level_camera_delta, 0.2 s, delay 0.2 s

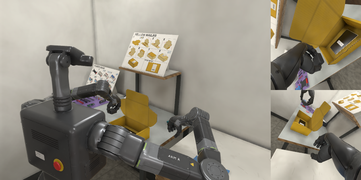R 206 579 916, -11 97 21, -46 -24 86, 30, tips 15 25 124, 21 69 126, 4 69 126, -12 69 121, -27 72 109. L -144 542 1120, -25 93 26, -74 -1 -67, 39, tips 15 -19 124, 21 -72 125, 5 -73 125, -13 -68 122, -28 -69 109. Base. Camera 720, 0 34 94, 100 0 0

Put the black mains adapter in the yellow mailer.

R500500500500500500499t500500500m500499500r500500500l500500500 L561567498507496505485t500483497i500510498m499506498r500502499l500500500 B500500500
